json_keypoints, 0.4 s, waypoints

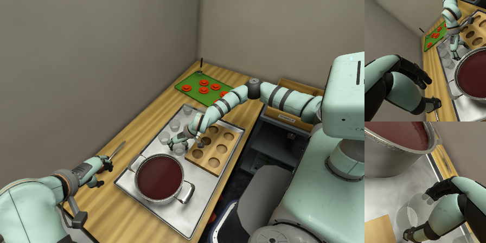R 533 41 47, 0 -1 -100, 77 64 0, 57, tips 13 4 105, 18 73 105, 4 74 105. L 521 358 308, 11 -15 -98, -37 91 -18, 27, tips 12 -19 105, 17 -58 105, 4 -59 105. Base. Camera 218 365 772, 43 -49 -76, -76 -65 -2
{"right": {"points": [533.3, 41.3, 167.3, 503.7, 16.4, 47.5, 562.8, 65.0, 47.2], "thumb": [13.0, 4.5, 104.8], "index": [17.7, 73.3, 105.4], "middle": [3.5, 73.9, 105.3]}, "left": {"points": [508.3, 375.5, 426.2, 512.3, 379.1, 304.1, 529.8, 336.7, 312.3], "thumb": [12.4, -19.5, 104.8], "index": [17.5, -58.5, 105.4], "middle": [3.6, -58.8, 105.1]}, "base": [0.0, 0.0, 0.000]}

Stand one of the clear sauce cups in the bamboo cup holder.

{"right": {"points": [532.3, 40.8, 180.5, 509.1, 21.1, 60.6, 555.5, 59.2, 60.3], "thumb": [13.0, 12.0, 104.8], "index": [17.7, 67.6, 105.4], "middle": [3.5, 71.2, 105.3]}, "left": {"points": [508.2, 375.3, 426.2, 512.3, 378.8, 304.1, 529.6, 336.7, 312.3], "thumb": [12.4, -19.6, 104.8], "index": [16.8, -58.4, 105.2], "middle": [3.6, -58.9, 105.1]}}
